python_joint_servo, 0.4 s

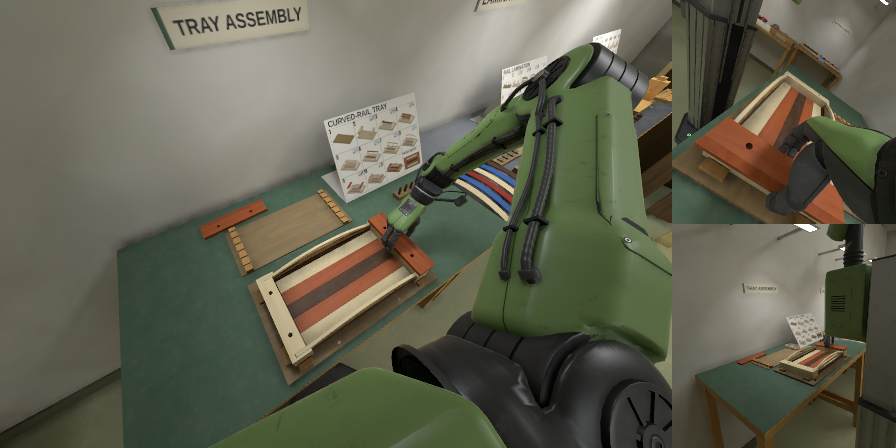R joints -61 131 89 50 42, 400 -356 75, -2 -3 -100, -17 99 -3, 60, tips 15 10 124, 24 85 126, 7 84 125, -10 38 59. Torso joints 745. Base. Head -23 52. Camera 120 -30 634, 57 -24 -78, -39 -92 0
arm.servo_j([-1.066, 2.291, 1.558, 0.868, 0.725])
arm.gripper.move(0.060)
arm.move_thumb(0.015, 0.010, 0.124)
arm.move_index(0.024, 0.085, 0.126)
arm.move_middle(0.007, 0.084, 0.125)
arm.move_ring(-0.010, 0.038, 0.059)
torso.move(0.745)
base.move(0.000, 0.000, 0.000)
head.move(-0.399, 0.899)

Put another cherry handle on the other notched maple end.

arm.servo_j([-1.068, 2.292, 1.556, 0.870, 0.725])
arm.gripper.move(0.069)
arm.move_thumb(0.015, 0.005, 0.124)
arm.move_index(0.024, 0.088, 0.126)
arm.move_middle(0.007, 0.089, 0.125)
arm.move_ring(-0.010, 0.040, 0.065)
